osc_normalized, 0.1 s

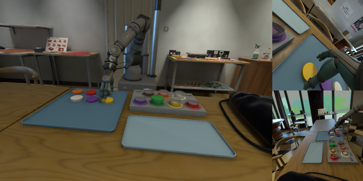R 493 -76 50, 0 0 -100, 98 -18 0, 77, tips 12 -6 104, 20 84 105, 6 84 106. Base. Camera 1076 102 299, -93 -6 -36, -9 100 4

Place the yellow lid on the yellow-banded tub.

[-0.002, -0.002, -0.011, 0.000, 0.000, 0.000, -0.92, 0.000, 0.000, 0.000, 0.000, 0.000, 0.000, 0.000, 0.000, 0.000, 0.000, 0.000, 0.000]
